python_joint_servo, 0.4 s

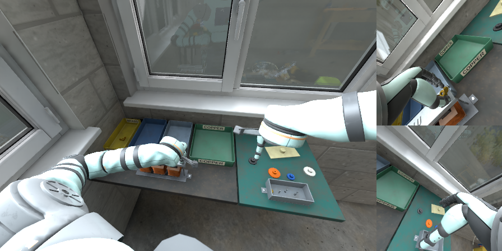R joints 122 34 -110 109 -129 70 -89, 462 6 303, 0 0 -100, 100 0 0, 81, tips 13 -10 103, 18 89 104, 3 90 105. L joints 19 52 -35 130 52 -111 110, 396 255 141, 0 0 -100, -94 -34 0, 29, tips 14 -23 104, 17 -55 105, 3 -73 108. Torso joints 308. Base. Camera 99 43 682, 62 37 -69, 49 -87 -3
right.servo_j([2.129, 0.587, -1.923, 1.911, -2.247, 1.214, -1.558])
right.gripper.move(0.081)
right.move_thumb(0.013, -0.010, 0.103)
right.move_index(0.018, 0.089, 0.104)
right.move_middle(0.003, 0.090, 0.105)
left.servo_j([0.328, 0.913, -0.617, 2.263, 0.906, -1.942, 1.918])
left.gripper.move(0.029)
left.move_thumb(0.014, -0.023, 0.104)
left.move_index(0.017, -0.055, 0.105)
left.move_middle(0.003, -0.073, 0.108)
torso.move(0.308)
base.move(0.000, 0.000, 0.000)

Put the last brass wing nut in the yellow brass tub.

left.gripper.move(0.020)
left.move_index(0.018, -0.055, 0.105)
left.move_middle(0.004, -0.056, 0.105)
